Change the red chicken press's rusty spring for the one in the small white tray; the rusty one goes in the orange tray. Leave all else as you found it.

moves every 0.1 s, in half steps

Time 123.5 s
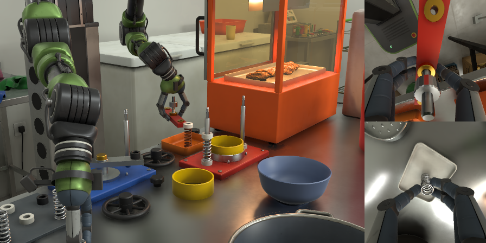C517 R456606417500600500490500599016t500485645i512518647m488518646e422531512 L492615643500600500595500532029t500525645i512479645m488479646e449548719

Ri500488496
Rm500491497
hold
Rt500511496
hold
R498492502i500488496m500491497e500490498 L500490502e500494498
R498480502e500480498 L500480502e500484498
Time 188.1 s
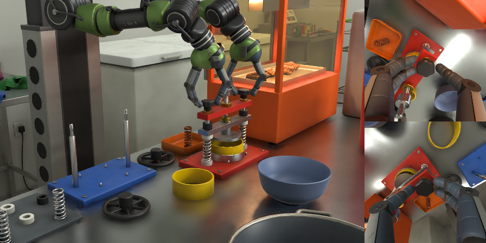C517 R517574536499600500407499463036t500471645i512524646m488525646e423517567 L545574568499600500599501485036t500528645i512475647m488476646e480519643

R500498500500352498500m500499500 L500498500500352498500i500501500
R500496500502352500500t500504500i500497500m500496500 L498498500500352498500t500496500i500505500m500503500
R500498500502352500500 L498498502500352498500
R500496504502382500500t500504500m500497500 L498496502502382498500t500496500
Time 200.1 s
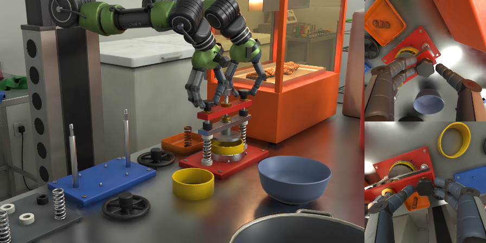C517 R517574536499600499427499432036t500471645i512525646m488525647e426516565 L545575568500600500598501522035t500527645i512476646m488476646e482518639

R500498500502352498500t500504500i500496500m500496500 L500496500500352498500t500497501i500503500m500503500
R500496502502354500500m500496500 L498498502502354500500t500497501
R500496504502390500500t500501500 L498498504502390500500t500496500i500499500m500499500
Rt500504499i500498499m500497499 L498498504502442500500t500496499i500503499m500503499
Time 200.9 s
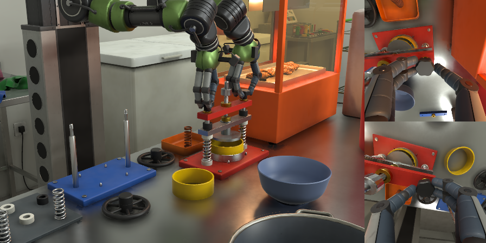C517 R517574536500600499451499413028t500476644i512520646m488521646e433512560 L546575567499600500586501551028t500524645i512478646m488479646e486515631

R498496502500648498500t500514496i500489497m500488497 L498498504500648498500t500487496i500512497m500510498
R498496502500650498500 L498498504500650498500t500486495i500513496m500511497
R498496502498644498500i500490497 L498498504498646500500t500485495
R498498502498638498500m500489496 L498498504498638500500t500486495i500512496m500509497
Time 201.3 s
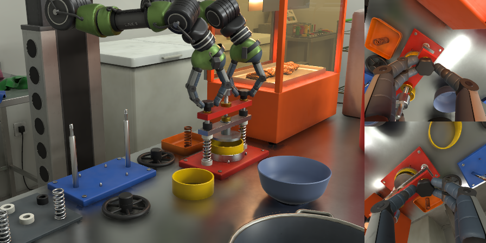C517 R517574536499600500402499482027t500475645i512519646m488520646e422517568 L545575567499600501594501466027t500524645i512479646m488480646e480520643

R500496502498608498500t500507498i500495498m500495498 L500498502498608498500t500493498i500506499m500505499
R500496502499566496500t500501500i500501500m500501500 L500498502498564498500t500499500i500499500m500499500
R500496502498504498500t500499500i500502500m500502500 L500498502498504498500t500501500i500498500m500498500
R498498502498440500500t500497500i500502500m500502500 L500498504498442500500t500503500i500497500m500497500
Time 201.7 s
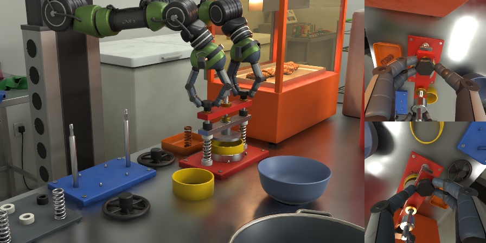C517 R517574536500600500401500514031t500474645i512522646m488522647e419519571 L545575567500600501579500439031t500526645i512477647m488478647e479521647

R498498502500394502500t500497500i500503500m500503500 L500498504500394500500t500504500i500497500m500497500
R498498500500366500500 L500498502500368500500i500497500m500497500
R500498500500356498500 L500498500500356498500
R500498500500352498500i500503500m500504500 L500498498498352498500i500497500m500497500
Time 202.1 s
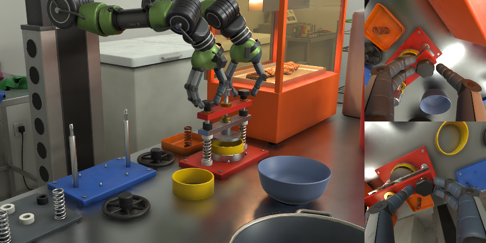C517 R517574536500600499420499440036t500471645i512524646m488525647e424516566 L545575568499600500599501511037t500529645i512474647m488475647e481519641

R500498500502352500500t500504501i500497501m500497500 L498498498500352498500t500495500i500505500m500504500
R500496500502352500500m500496500 L498496500500352498500
R500496502502370500500t500504500i500496500 L498496502502370498500t500495500i500505500
R498496504502414500500t500502499i500499499m500499499 L500496504502414500500t500498500m500501500
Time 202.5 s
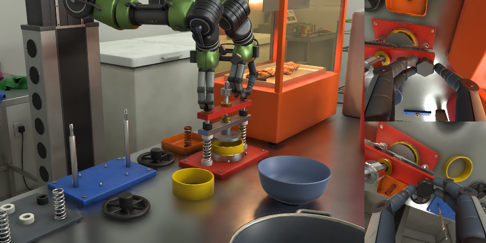C517 R517574536501600499490499400031t500474646i512522647m488522647e437509559 L545575568501600500558500581031t500525646i512478647m488477647e488513628

R498498504502478500500t500506498i500496498m500497499 L500498504502478500500t500493498i500505498m500506498
R498498502500554500500t500511496i500492497m500492497 L498498502500552502500t500487495i500510496m500511496
R498498502498608500500t500515495i500488496m500488496 L498498502500608500500t500487495i500512496m500512496
R498498502498638500500 L498496502500640500500t500486495i500513496m500513496
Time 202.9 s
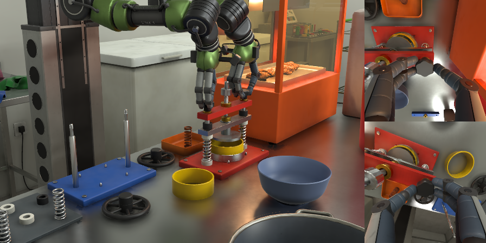C517 R517574536500600499461499408028t500476645i512521646m488521646e435510560 L546575568500600500580500560028t500523644i512478646m488478646e487514630

R498496502500648500500t500515495i500489497 L496496501500650500500
R498496500500650498500m500489497 L496496501500650500500t500486495
R498496500500648498500 L498496502498648500500
R498496500498640498500 L498496504498642498500
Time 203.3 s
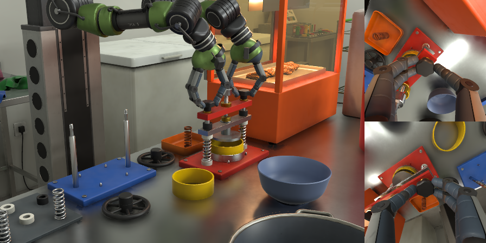C517 R517574536499600500408499462027t500476645i512520646m488521646e423517567 L546575567499600501599502487027t500523645i512479646m488479646e481519642

R498496502499628496500t500511497i500492498m500492498 L498496502496630498500t500489497i500509498m500509498
R498496500499588496500t500504499i500497499m500497499 L498496502496588498500t500496499i500503499m500503499
R498496500498538498500t500499500i500501500m500501500 L500496502498538498500t500501500i500499500m500499500
R498498502498470500500t500498500i500502500m500502500 L500496502498470498500t500502500i500498500m500498500
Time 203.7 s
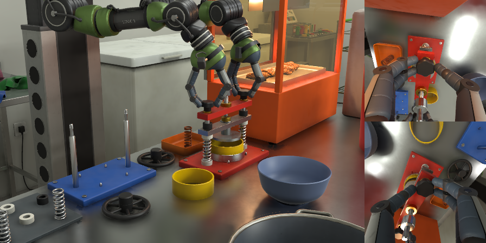C517 R517574536500600500402500518031t500474645i512521646m488522646e419519571 L545575568500600501577500436030t500526645i512478647m488478646e479521648

R498498502498416500500t500497500i500503500m500503500 L500498502500416500500t500503500i500497500m500497500
R498498500500378500500i500503500m500503500 L498498502500378500500i500496500m500497500
R500498500500360500500 L498498500500362500500
R500498500500354498500 L500498498500354498500
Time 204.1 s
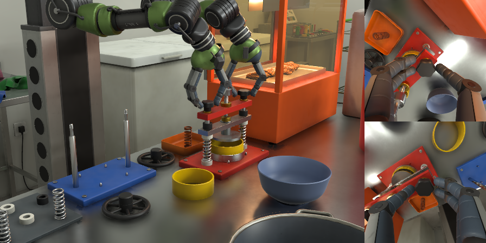C517 R517574536499600499408499460036t500472645i512524646m488525646e423517567 L545575568499600500599501489036t500528645i512475647m488475647e481519642

R500498502502352498500t500501500i500498500m500498500 L500498498500352498500t500499500i500503500m500502500
R500498502502352500500t500504500i500497500m500496500 L500498500500352498500t500496501i500505500m500504500
R500496502502354500500 L498496502500354498500i500504500
R500496502502390500500t500504500 L498496504502390498500t500496500
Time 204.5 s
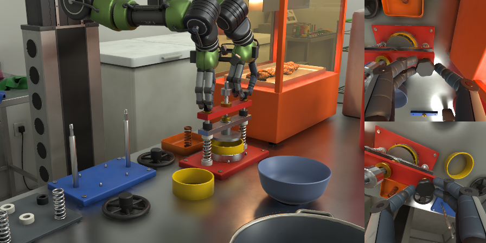C517 R517574536500600499483499401031t500474645i512522646m488522646e435510559 L545575568500600499564500577031t500525646i512478647m488477647e487514630

R498496504i500497499 L500496504502442500500t500496499i500503499m500503499
R498498502500518500500t500509497i500493498m500493498 L498498502502518500500t500491496i500508497m500508497
R496498501498584500500t500514495i500489496m500488496 L498498502500584502500t500487495i500512496m500513496
R496498501500628500500t500510497i500492498m500491497 L498498502500628500500i500512496
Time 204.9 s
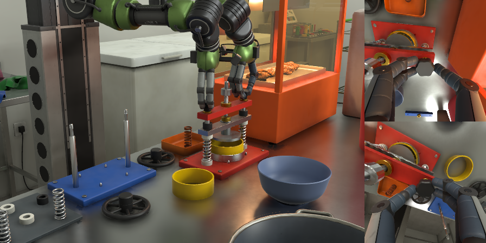C517 R517575536500600499471499404028t500476645i512520646m488521646e437509559 L546575568500600500573500568028t500523645i512479646m488479646e488513628

R496496501500644500500t500510497 L498496502500644500500t500486495i500513496m500512496
R498498502500650500500t500512496i500492498m500490497 L498496502500648500500
R498498502500650498500t500514495i500491497 L498498502500650500500m500512496
R498498502498646498500 L498496502498646500500
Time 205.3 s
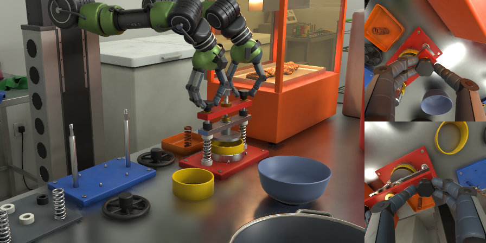C517 R517575536498600500412498452027t500476644i512520646m488521646e425516566 L546575568499600501600501498027t500523644i512479646m488479646e481519641

R498498502499638496500t500513496m500489497 L498496502496638498500
R498496502499610496500 L498496502496610498500
R500496502499566496500 L500496502496566498500
hold
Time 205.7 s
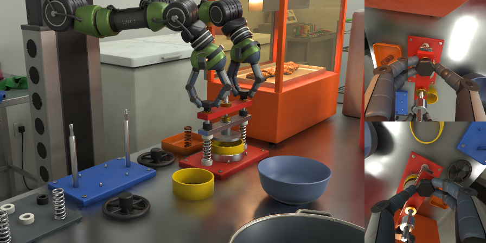C517 R517575536500600500402500519027t500476644i512520646m488521646e419519571 L545575568500600500575500434027t500524644i512480646m488479646e479521648

hold
Rt500512497i500492498m500491497 L498496500
Rt500508498i500495499m500493498
Rt500504499i500497499m500496499 Lt500493498i500506498m500506498
R498496502t500500499i500499500m500499500 Lt500501500i500501500m500501500
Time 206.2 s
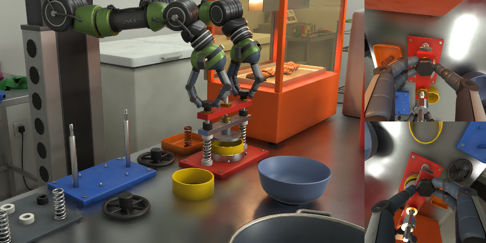C517 R517574536500600500402500520028t500476645i512521646m488521646e419519571 L545575568500600500574500433028t500524645i512479646m488479646e479521648

R498498502500476500500t500499500i500501500m500501500 L498496502500476500500t500501500i500499500m500499500
R496498501500434500500t500497500i500502500m500502500 L498496502500434500500t500502500i500497500m500497500
R498498502500394500500t500497500i500503500m500503500 L498498502500392500500t500503500i500497500m500497500
R498498502500368500500 L498500502500368500500i500497500
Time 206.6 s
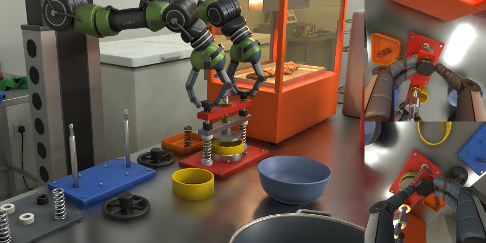C517 R517574536499600500400499499033t500473645i512523646m488523646e420518569 L545575568500600500587500451033t500527645i512477646m488477646e479520646

R500498500500356500500 L500500500500356498500
R500498500500352500500t500501500i500503500m500503500 L500498500500352498500
R500498500502352500500t500503501i500497500m500496500 L500496500500352498500t500496500i500504500m500504500
R500498500502352500500m500496500 L500496502500352500500
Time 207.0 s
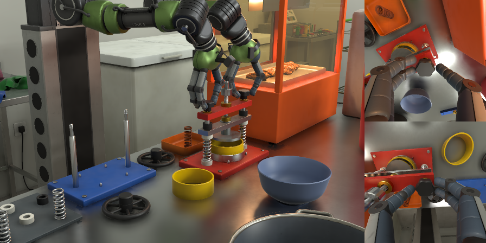C517 R517575536500600499443499418035t500472645i512525646m488525647e430513562 L545575568500600499590500543035t500528645i512476646m488476646e484517635

R500496502502370500500t500504501 L498496502502370500500
R498496504502414500500t500501500i500499500m500499500 L498498504502414500500t500499500i500499500
R498496504502478500500t500506498i500497499m500496499 L498498504502478500500t500496499i500503499m500504499
R496498501500552500500t500512495i500492497m500491497 L498498502500552502500t500490497i500508497m500508497
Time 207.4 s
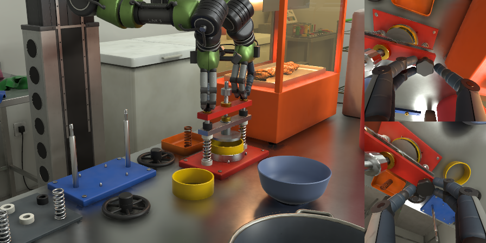C517 R517574536500600500497500400030t500475646i512522646m488522647e439508558 L546575568501600500553500585031t500525645i512477646m488478647e490512626

R496498501500608500500t500515494i500489496m500488496 L498498502500608502500t500485495i500513496m500513496
R496498501500638500500t500514495 L498498502500638500500
R498496502500648500500t500515495i500489497m500488496 L496498501500648498500i500513497
R498496502500650498500 L496498501500650498500
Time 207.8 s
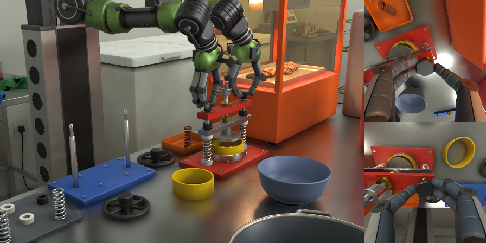C517 R517575536499600499442499418027t500476644i512521645m488520646e429514563 L546575568499600500591501541027t500523644i512479646m488479646e483517636

R498496502500648498500 L498498504500648498500
R496496501499642496500 L498498504498642500500
R498496502499630496500t500511497i500492498m500491498 L498498502498628500500t500490497i500509497m500508498
R498496502499590496500t500504499i500498499m500497499 L500498502496588498500t500496499i500503499m500503499
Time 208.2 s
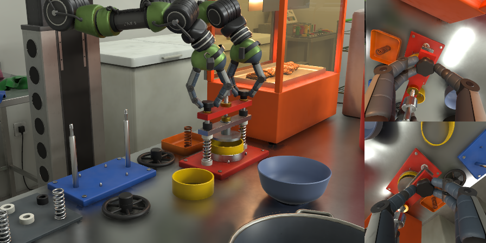C517 R517575536499600500400499500027t500475645i512520646m488520646e420518570 L545575567499600501586501449027t500524644i512479646m488480646e479520646

R500496500498538498500t500499500i500501500m500501500 L500498502498538498500t500501500i500499500m500499500
R498496500498472500500t500499500i500503500m500503500 L498498502498472500500t500502500i500498500m500498500
R498498500500420500500t500498500i500504500m500504500 L498498502500418500500t500503500i500497500m500497500
R498498502500382500500 L498498502498380500500i500497500m500497500
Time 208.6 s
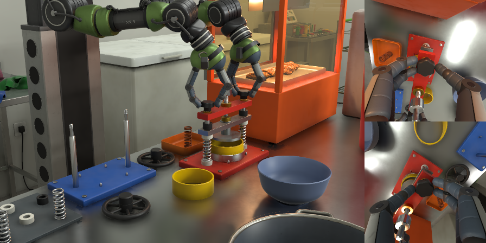C517 R517574536499600500400499500033t500472645i512523646m488523646e420518570 L545575568500600501586501450033t500527645i512477646m488477646e479520646

R500498502500364498500 L500498500500364498500
R500498502500356498500t500500499 L500498500500356498500
R500498500502352498500t500501500i500500501m500499500 L500498500500352498500t500500501i500502500m500501500
R500498500502352500500t500503501i500496501m500496501 L500498500500350498500t500497501i500504500m500504500
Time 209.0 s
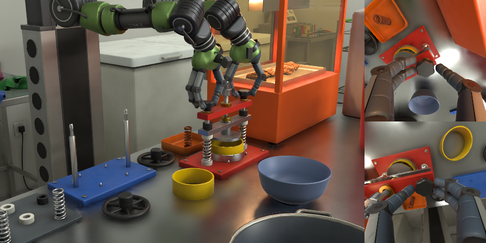C517 R517575536500600499433499426035t500472644i512525646m488525646e428514563 L545575568500600500595500530036t500528645i512475647m488475646e483517636

R500496502502352500500m500496500 L500496500500352498500
R500496504502386500500t500499500i500499500m500499500 L500496502502386500500t500496500
Rt500503499i500498499m500498499 L498496504502436500500t500499500m500501500
R498498504500512500500t500510496i500493497m500494497 L498498504500512502500t500493498i500506498m500505498
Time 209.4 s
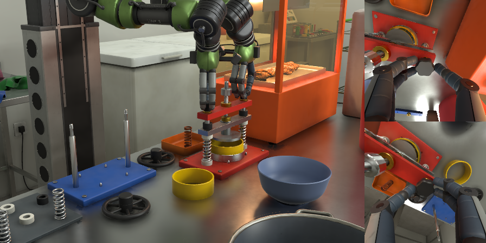C517 R517575536500600500497500400032t500473645i512523647m488522647e439508558 L546575568501600500552499585031t500525646i512478647m488477647e490512626

R498498502498578500500t500512496i500491497m500491497 L496498501500578502500t500487496i500511497m500510497
R498496502498624500500t500508498i500493498m500493498 L498498502500624502500i500511496m500510497
R498496502500644500500t500510498i500492498m500492498 L498498502500644500500t500488496i500511496
R498496500500648498500t500511497i500491498m500491498 L498498502500650500500t500487495i500512496m500510497
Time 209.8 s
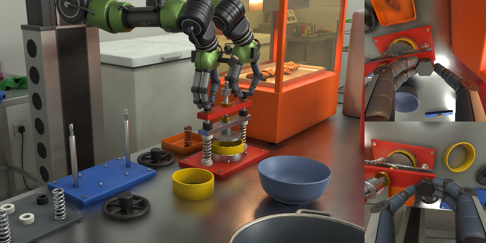C517 R517575536499600499453499412028t500475644i512521646m488521646e430513562 L546575568499600500585501553028t500524645i512479646m488479646e485516634

R498498500500648498500t500513496i500490497m500490497 L496498501498650498500t500486495m500511497
R498496500498644498500t500515496i500489497m500489497 L498498502498646498500
R498496500498638498500 L498496504498638498500m500510497
R500496500499614496500 L498496502498614498500
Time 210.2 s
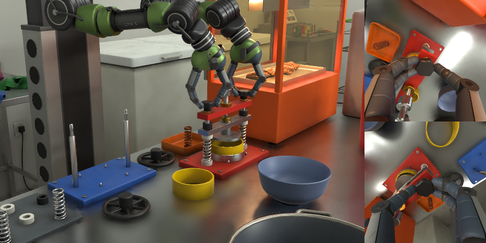C517 R517575536499600500401499490027t500475645i512520646m488519646e421518569 L545575568499600501591501459027t500524645i512479646m488480646e479520645

R500496500499570496500t500515495 L500496502498570498500
R498496500498532498500
Rt500513496i500490497m500490497 L500496502498508500500
hold
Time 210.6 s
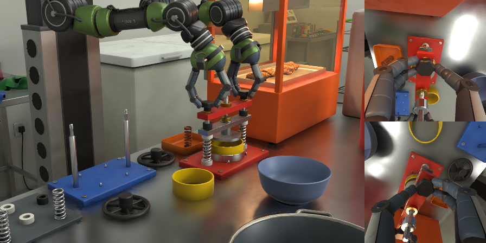C517 R517575536500600500402500521027t500476645i512520646m488520646e419519571 L545575567501600501575500433027t500524645i512479646m488480646e479521648

hold
R498496500498498500500t500507498i500495498m500495498 L498496502t500492498i500506498m500506498
R498496500498490500500t500501500i500499500m500499500 L498496502500494500500t500499500i500501500m500501500
R498498502500456500500t500499500i500501500m500501500 L498496502500458500500t500501500i500499500m500499500
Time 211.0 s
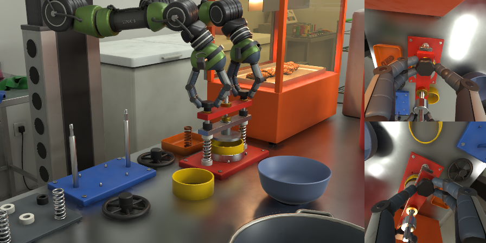C517 R517575536500600500402500520029t500475645i512521647m488521647e419519571 L545575568500600500575500434029t500525645i512479646m488479646e479521648

R498498502500416500500t500497500i500502500m500502500 L498498502500416500500t500502500i500497500m500497500
R498498502500382500500t500497500i500503500m500504500 L498498502500382500500t500503500i500496500m500496500
R500498500500364500500t500497500i500503500 L498498500500364500500
R500498500500354500500 L500498498498356498500
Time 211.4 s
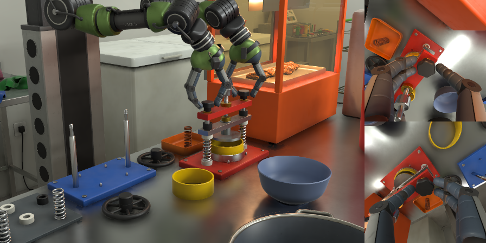C517 R517575536499600499408499462035t500471645i512524647m488524647e423517567 L545575568499600501599501487036t500529645i512476646m488476646e480519642

R500498500502352500500t500501500i500498500m500498500 L500498500500352498500t500499500i500502500m500501500
R500498502502352500500t500504500i500496500m500497500 L500498500500352498500t500496500i500504500m500504500
R500498502502354500500m500497500 L500496502500352498500
R500496504502386500500t500504500 L498496502502386498500t500496500
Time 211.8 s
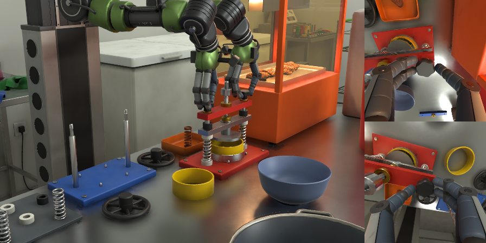C517 R517575536500600499471499404031t500474645i512522647m488522647e435510559 L545575568500600499573500568031t500526645i512478647m488478646e487514630

R498496504502434500500t500501500 L498496504502434500500t500499500m500501500
R498496504502502500500t500506498i500494498m500494498 L498498502502504500500t500493498i500505498m500505498
R498498502500562500500t500512496i500489496m500489496 L498498502500562502500t500487496i500510497m500510497
R498498502500600500500m500489496 L498498502500600500500t500485495i500513496m500512496
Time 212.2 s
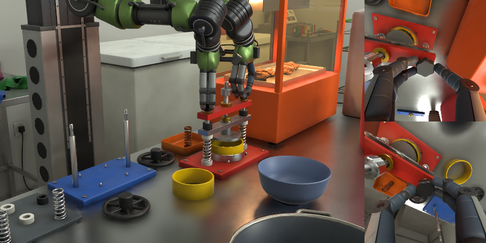C517 R517575536500600500486500401028t500476645i512521646m488521646e438509558 L545575568500600500562500578028t500524645i512479646m488479646e489513628

R498496504500616500500t500509497i500492497m500491497 L498496502500614500500
R498496502500618500500i500492498 L498498502500618500500t500485495m500512497
R498496502500618498500t500511497i500490497m500490497 L498498502500620500500
R498496502498620498500t500513496i500489497m500488497 L498498502498620500500
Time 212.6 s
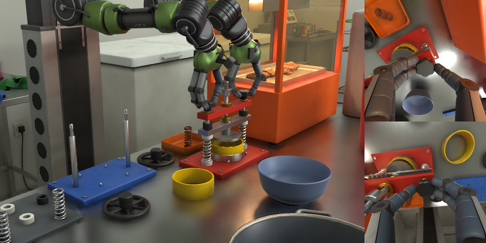C517 R517575536499600500426499433028t500476644i512520646m488521646e427515564 L545576568499600501598501521027t500524645i512480646m488479646e483518638

R498496502498620498500t500514495m500488496 L498496502498620500500
R498496502498620498500i500489496 L496498501498620500500
R498498502498618498500 L496498501498618498500
R500496502498590498500 L498496500498592498500
